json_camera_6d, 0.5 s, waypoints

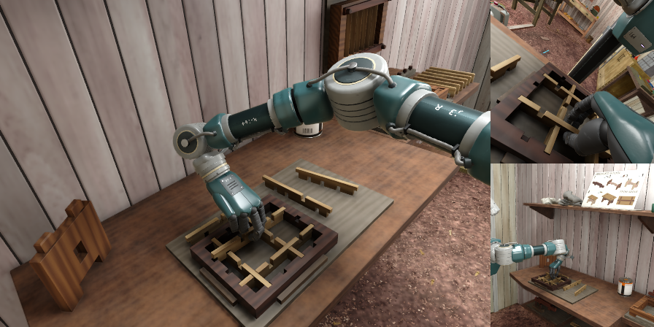R 12 142 694, 16 85 50, 67 28 -69, 5, tips 14 37 124, 24 57 125, 6 57 125, -10 43 56, -22 41 51. Base. Camera 544, -9 -83 -55
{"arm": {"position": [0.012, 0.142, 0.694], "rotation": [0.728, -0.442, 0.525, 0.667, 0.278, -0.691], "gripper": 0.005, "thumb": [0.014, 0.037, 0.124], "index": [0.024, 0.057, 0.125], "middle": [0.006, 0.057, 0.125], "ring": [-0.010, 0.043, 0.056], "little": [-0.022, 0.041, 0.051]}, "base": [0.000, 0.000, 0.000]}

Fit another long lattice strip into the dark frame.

{"arm": {"position": [0.014, 0.144, 0.692], "rotation": [0.727, -0.450, 0.520, 0.667, 0.277, -0.692], "gripper": 0.000, "thumb": [0.015, 0.049, 0.120], "index": [0.022, 0.049, 0.122], "middle": [0.005, 0.051, 0.122], "ring": [-0.010, 0.043, 0.056], "little": [-0.021, 0.041, 0.051]}, "base": [0.000, 0.000, 0.000]}
